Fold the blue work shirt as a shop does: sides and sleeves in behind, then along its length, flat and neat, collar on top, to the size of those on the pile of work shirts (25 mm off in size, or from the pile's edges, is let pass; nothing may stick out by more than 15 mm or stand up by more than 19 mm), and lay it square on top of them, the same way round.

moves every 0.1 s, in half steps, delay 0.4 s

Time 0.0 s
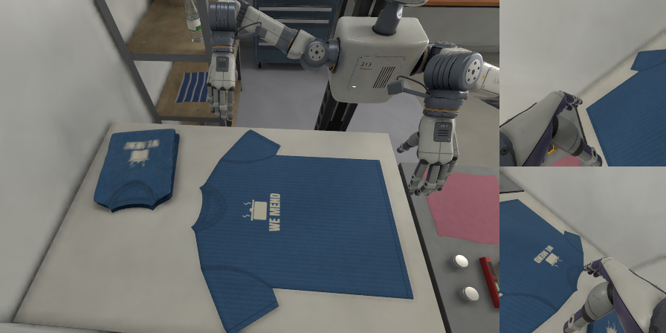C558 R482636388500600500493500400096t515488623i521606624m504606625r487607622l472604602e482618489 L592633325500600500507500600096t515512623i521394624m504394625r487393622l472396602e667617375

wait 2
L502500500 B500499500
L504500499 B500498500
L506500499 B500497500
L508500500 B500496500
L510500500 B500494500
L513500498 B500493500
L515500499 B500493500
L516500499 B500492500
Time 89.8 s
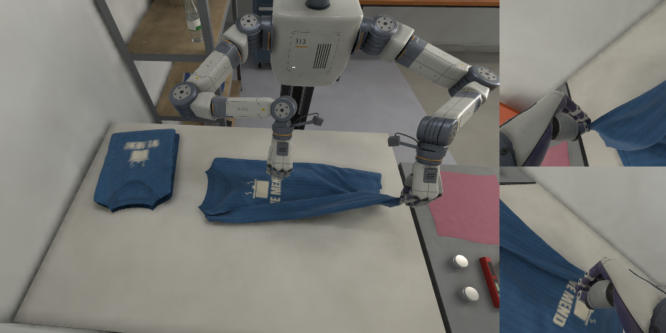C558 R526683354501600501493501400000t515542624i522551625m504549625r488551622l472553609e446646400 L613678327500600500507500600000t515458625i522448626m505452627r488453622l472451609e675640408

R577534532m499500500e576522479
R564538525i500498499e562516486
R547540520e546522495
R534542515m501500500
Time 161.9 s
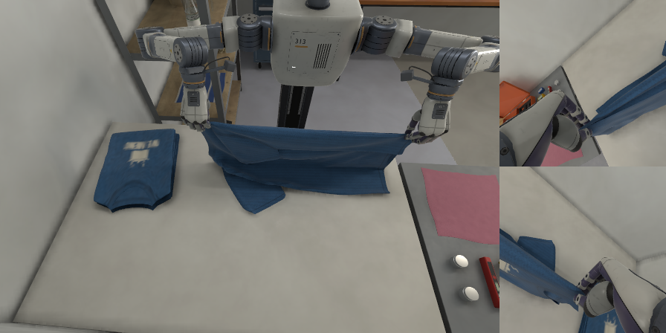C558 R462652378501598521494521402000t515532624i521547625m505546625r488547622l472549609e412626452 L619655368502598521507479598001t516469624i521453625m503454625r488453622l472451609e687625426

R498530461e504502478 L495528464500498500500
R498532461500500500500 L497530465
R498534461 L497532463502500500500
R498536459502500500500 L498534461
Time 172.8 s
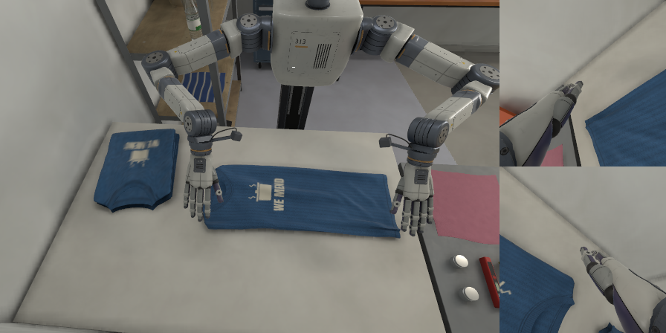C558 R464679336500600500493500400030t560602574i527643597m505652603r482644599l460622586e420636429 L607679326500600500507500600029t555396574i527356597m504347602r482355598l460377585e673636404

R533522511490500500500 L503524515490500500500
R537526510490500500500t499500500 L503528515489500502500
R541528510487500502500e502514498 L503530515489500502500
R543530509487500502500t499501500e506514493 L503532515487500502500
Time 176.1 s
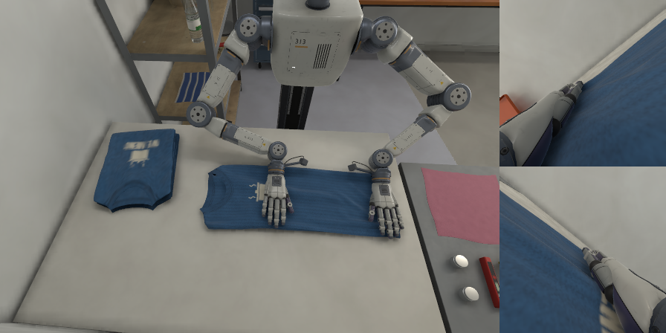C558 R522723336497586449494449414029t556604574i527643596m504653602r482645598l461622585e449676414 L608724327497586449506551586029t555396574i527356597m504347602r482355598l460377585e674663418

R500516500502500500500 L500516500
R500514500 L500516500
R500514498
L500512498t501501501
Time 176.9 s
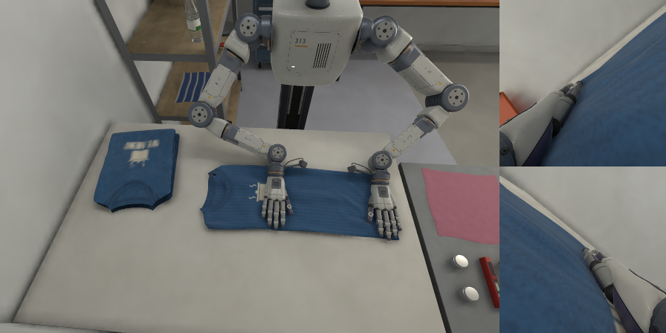C558 R522727336497587451494451413029t555604574i527643596m504653602r482645597l461622585e450677415 L608727328496587451506549587029t555396574i527356596m504347602r482355598l460377585e673664418

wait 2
R496500499t501499500 L498498500t501501501
R494486499 L494482499
R490470498 L488468500496500499500
R484462501496500501500 L481462502
R473470503 L468470506496500499500t499499499
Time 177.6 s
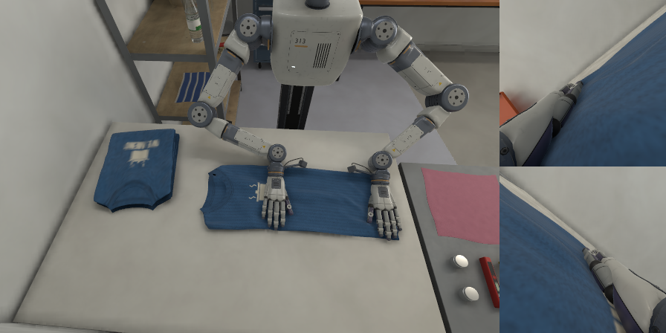C558 R522727336498587451494451413029t555604574i527643596m504653602r482645597l460623585e450678415 L608727328496587451506549587029t555396574i527357597m504347602r482355598l460377585e673664418

R461482502t500501500e469478512 L454484505
R449492502e462474519 L438492506
R436494503e456474528 L427494508
R431496506t499500500e455474532 L422496513e456524467
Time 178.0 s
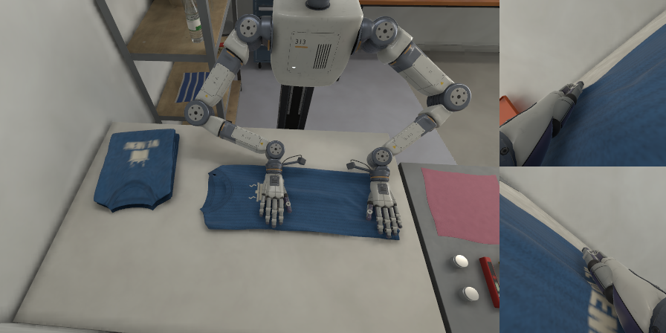C558 R519721336497586450494450414030t556603574i527643596m504653602r482645598l461623585e448676416 L605721328497586450506550586030t556397575i527357597m504347602r482355598l460377585e674663417

R433498507e459474532 L426498514
R444504503 L437504510
R459510502 L451510508
R469516502 L464518507
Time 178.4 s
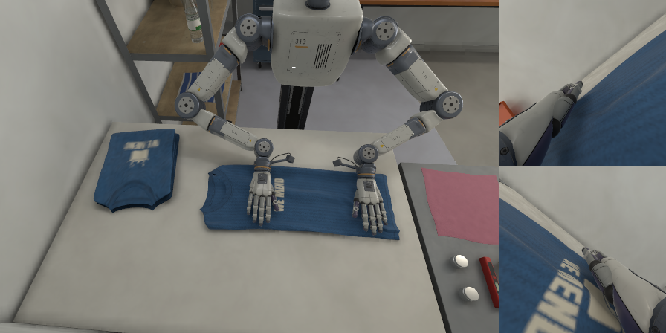C558 R505719337497586450494449414029t556604574i527643596m504653602r482645598l461623585e437669422 L589719330497586449506551586029t555396574i527357597m504347602r482355598l460377585e665668411

R479518502 L474520505
R487514502 L487514503
hold
L500500500
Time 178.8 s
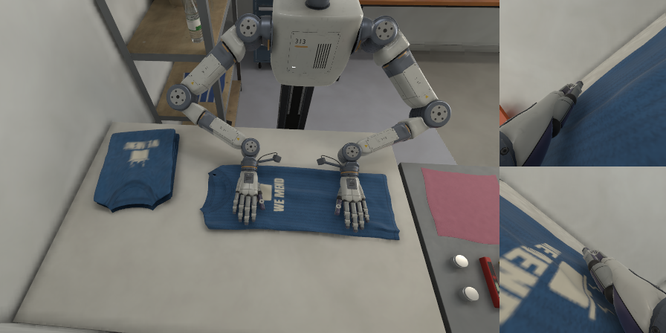C558 R495721338497586450495449414029t555604574i527643596m504653602r482645598l461623585e431666427 L578721332497586449506551586029t555396574i527357597m504347602r482355598l460377585e657674407

hold
R502502500 L500502500
R500512500 L500514500
R500524500 L500524500
R500530498 L500530500
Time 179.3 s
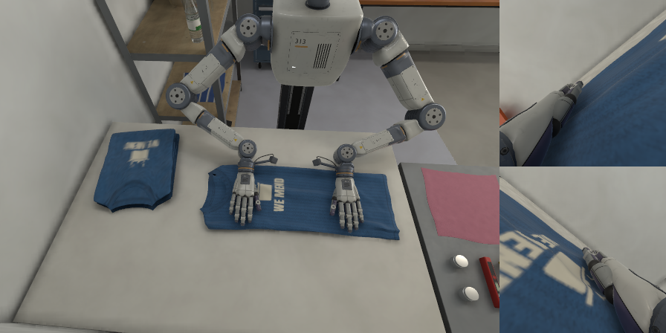C558 R493722338497586450494449414029t555604574i527643596m504653602r482645598l461623585e431666428 L576722332497586449506551586029t555396574i527357597m504347602r482355598l460377585e656675407

R500530500 L500530500
R500526502 L500524500
L500524500
hold
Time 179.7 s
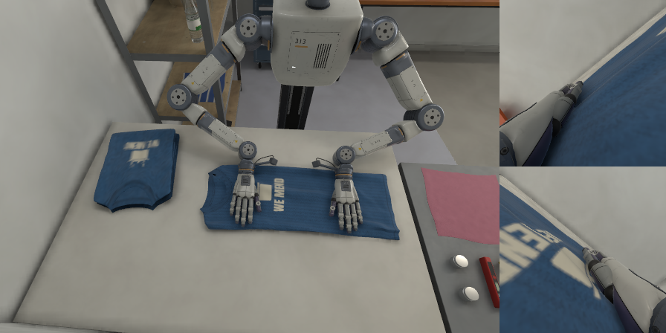C558 R494726338497586449494449414029t555604574i527643596m504653602r482645598l461623585e432668428 L576727332497586449506551586029t555396574i527357597m504347602r482355598l460377585e655677408

R498520500t501500501 L500518498t501501501
hold
hold
Rt500499501
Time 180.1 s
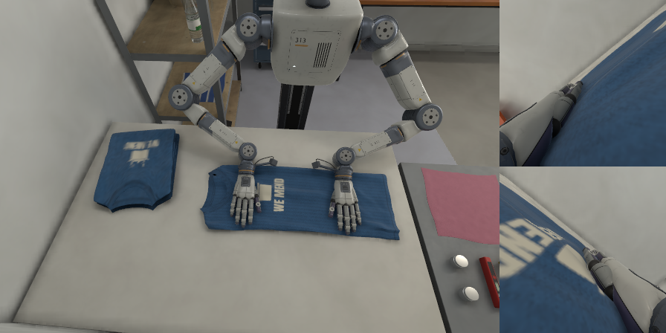C558 R494727338498587450494450413029t555604574i527643596m504653602r482645598l461623585e432669428 L576727333496587451506549587029t555396574i527357597m504347602r482355598l460377585e655677408

L500516498
hold
Rt501499501 Lt501501500
hold
Lt502501500
Rt501499501
R498510500 L500508498
R498498500497502504500 L498492498
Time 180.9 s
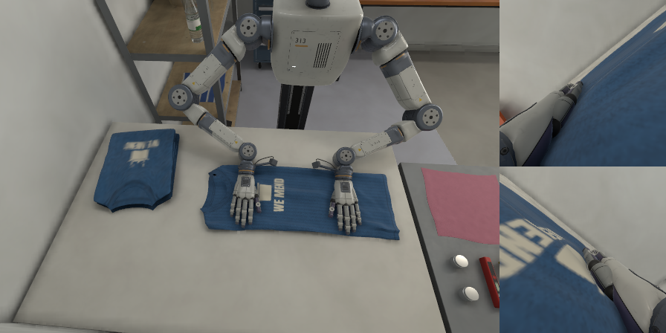C558 R494727338498587450494450413029t555604574i527643596m504653602r482645598l461623585e432669428 L576727332496587451506549587029t555396574i527357597m504347602r482355598l460377585e655677408

R494484499 L496476499t501500500
R490468500495500503500 L492460498
R484466501495500503500t499500500 L481462502494500499500t499499500
R475476501t499501500 L469478504
R460488498 L452490505e464510478
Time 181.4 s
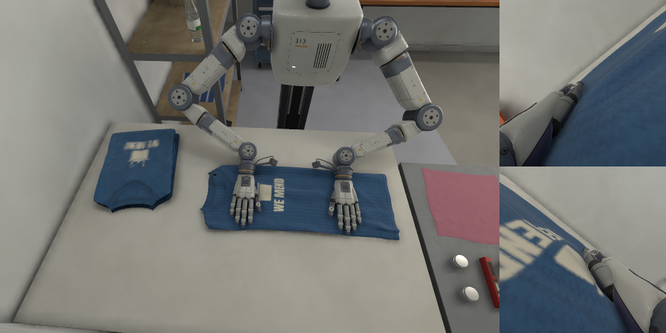C558 R494726338497587451494451413030t556603575i527643596m504653602r482645598l461623585e432668428 L576727332496587451506549587030t556397574i527357597m504347602r482355598l460377585e655677408

R444492497t500501499 L436494505t501500500e448514473
R435494497 L425494507e438520475
R433496497t501500500 L423496507e433520478
R444502497 L436502505t499500500
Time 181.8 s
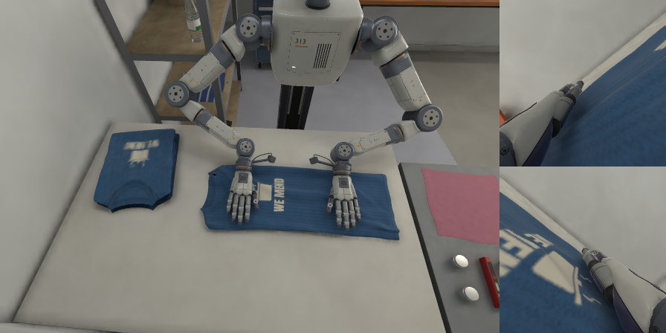C558 R490720338495586449494449414030t556603575i527643596m504653602r482645598l461623585e429665430 L572720333497586448506552585029t556396574i527357597m504347602r482355598l460377585e653677406

R456506497t499500500 L448508504t498499500
R470514498t497501500 L460516504
R480522498 L473520503t499500500
R490520500t499501500 L484518501
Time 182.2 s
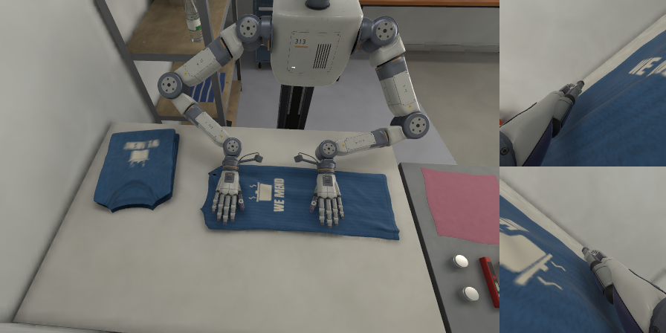C558 R477719337495586449495449414029t556604574i527643596m504653602r482645598l461623585e424660436 L557718334497586448506552585030t558397574i527357597m504347602r482355598l460377585e641680401

Rt501500500 Lt499500500
R500502500
Rt501500500
Rt501499500
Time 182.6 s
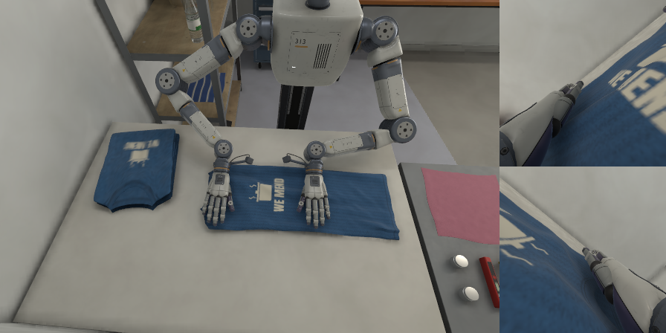C558 R470722337495586449494449414029t554604574i527643596m504653602r482645598l461623585e422659438 L548721335497586448506552585029t556396574i527357597m504347602r482355598l460377585e632684400

R500508500t499500500 L500508500t501500500
R500520500t497501500 L500522500
R500528500t494502500 L500530502
R500530500t498501500 L500530502
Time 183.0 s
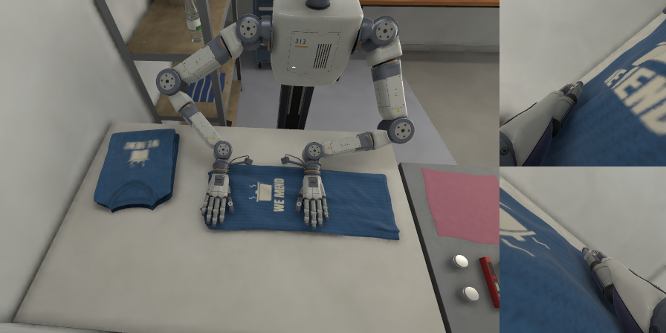C558 R469723337495586449494449414030t557604574i527643596m504653602r482645598l461623585e422659439 L547722335497586448506552585029t555396574i527357597m504347602r482355598l460377585e631684400

R500526500t502499500 L500526500
R500524500t504499500 L500524500t499500500
R498520498t503499500 L500520498
R498518500t503499500
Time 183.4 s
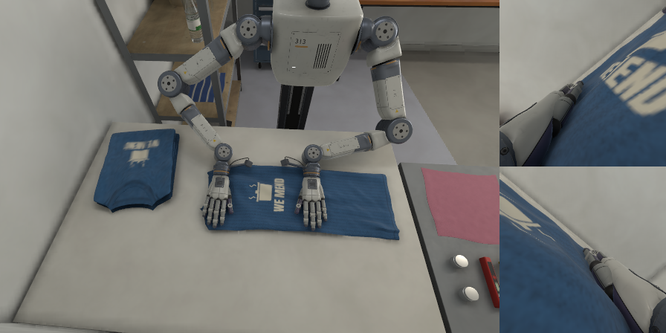C558 R469727337495586449494449414028t552605574i527643596m504653602r482645598l461623585e423661438 L547727335497586448506552585029t556396574i527357597m504347602r482355598l460377585e631686401

Rt502499500
Rt502499500 L500516498t502500500
Rt501499501
hold
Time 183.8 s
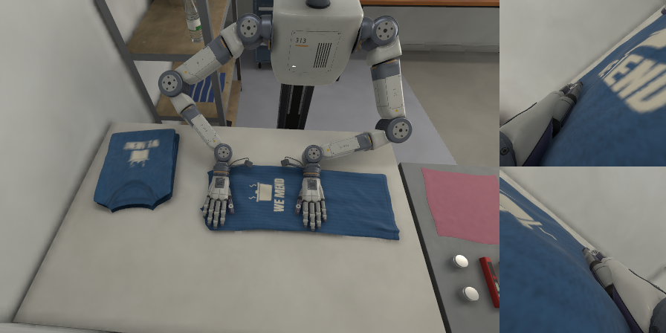C558 R469727337496587451494451413029t556604574i527643596m504653602r482645598l461623585e423661438 L547727335496587451506550587029t554396574i527357597m504347602r482355598l460377585e630686401

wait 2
R500506498 L501508496t500501501
R500494498 L501500496
R498482498 L500488498
R498468500t499500500 L502478498
R500458500 L502470498496498499500t501500500
R500458500 L500466500t500499500
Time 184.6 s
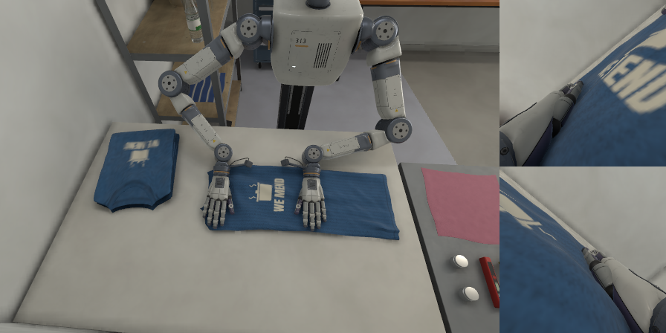C558 R469727337496587451494451413030t556604575i527643596m504653602r482645598l461623585e423661438 L547727335496587451506549587029t555396574i527357597m504347602r482355598l460377585e631686401

R502462498502502500500 L498464500
R504464499504504499500 L500466498500502500500e507484487
R515466499506506499500t500501500 L502466498504506499500t501500500
R523466498506508499500 L509466496506508499500t500500499
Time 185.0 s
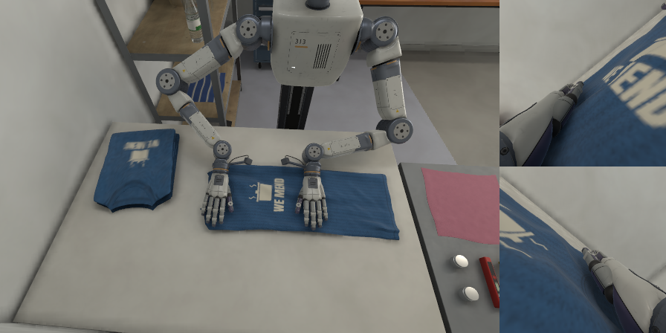C558 R469720337495586449494449414030t556603575i527643596m504653602r482645598l461623585e421658440 L547722335497586449506551586030t556397575i527357597m504347602r482355598l460377585e631685401

R535468499507508497500 L516466491508510500500
R543468499509508498500t501500500e513496466 L521466488508512500500t499499500
R555468499509508498500t500500499e519500457 L530468484509512498500t498499500
R566470499508508500500e526508450 L537468481509514498500t500500501
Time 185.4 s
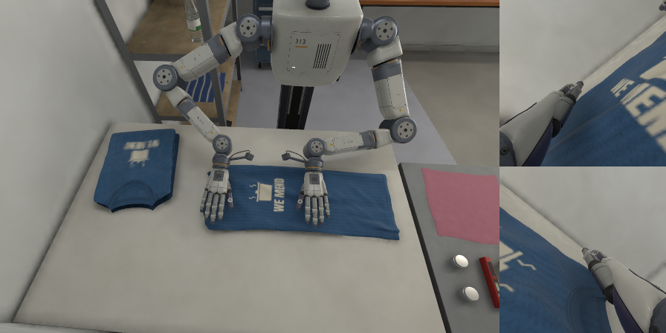C558 R471712337494588452491452413030t556604575i527643596m504653602r482645598l461623585e421655437 L547715335496587450509550586030t557397575i527357597m504347602r482355598l460377585e634681398

R574472499508508500500t497501500 L543468478510514500500t500500501
R582470498511510498500t498501500 L548468475510514500500
R586472497511510498500t498501501 L553470472510514500500e553448501
R590474498511510498500t501500500 L557470471510514500500e553444503
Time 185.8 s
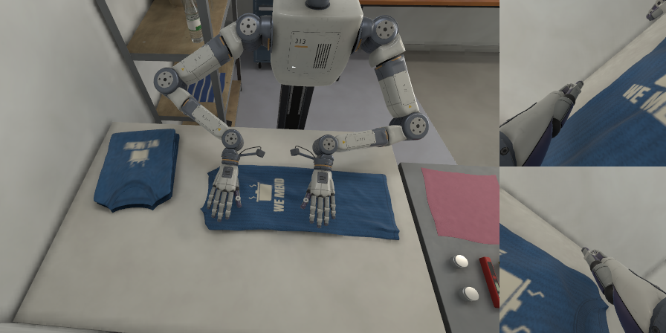C558 R480706337493590457485456411030t557603574i527643596m504653602r482645598l461623585e423655432 L552708332494589455515545588029t556396574i527357597m504347602r482355598l460377585e640676397

R590472498509510498500 L559470469511514498500
R590474500509510498500t499500500e575508432 L557470469511514498500
R586474499511510498500t499500500 L555470470510514500500
R580472498511510498500t501500500 L555472472510514500500
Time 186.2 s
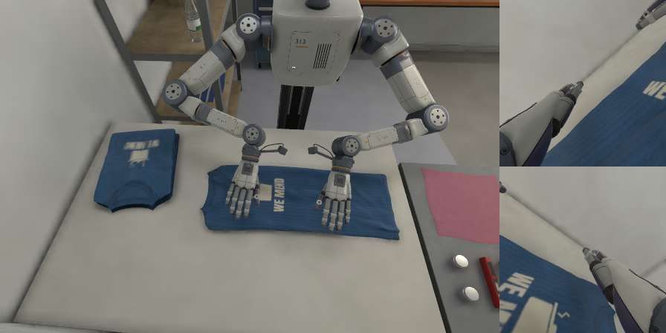C558 R497700337492593464479463410029t555604574i527643596m504653602r482645598l461623585e433659419 L561702327490592463525538589029t555396575i527357597m504347602r482355598l460377585e651666397

R576472499509512498500 L552474474511516498500
R572474498509514496500t501500500 L548472475509518496500
R568474497509516496500e580492459 L544472474509520496500
R568476497509516496500e579488463 L544474476511520496500
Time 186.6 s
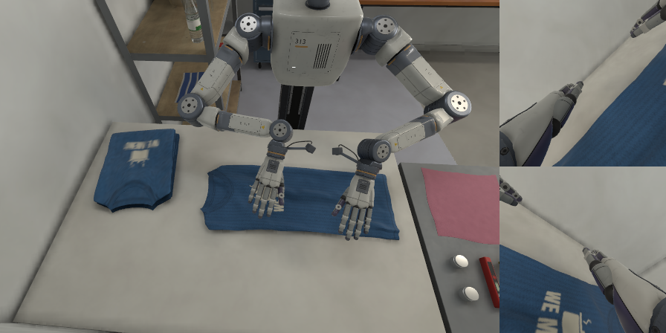C558 R516694337491595471471470409029t554604574i527643596m504653602r482645598l461623585e449662404 L574695321487595471535531588029t555396575i527357597m504347602r482355598l460377585e661655398

R567476499507514495500t501499500 L544474476511520496500
R566476499507514495500 L544476476509520496500
R564478499509514496500t499500500e571470474 L541476478509520496500
R562480498509514496500e563452472 L539476477509520496500
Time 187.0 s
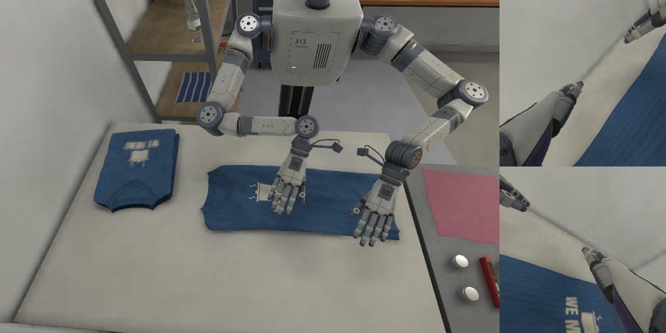C558 R532688337491597479461477411029t556604574i527643596m504653602r482645598l461623585e467662394 L584689316487597480548524585029t555396575i527357597m504347602r482355598l460377585e666645399

R560480498507512495500e556444475 L537480479507520495500
R557482499507512495500e555444479 L537480481507518495500
R553484499507512495500e550450486 L534482482507516495500
R549484500507510495500e551456490 L532484482507516495500
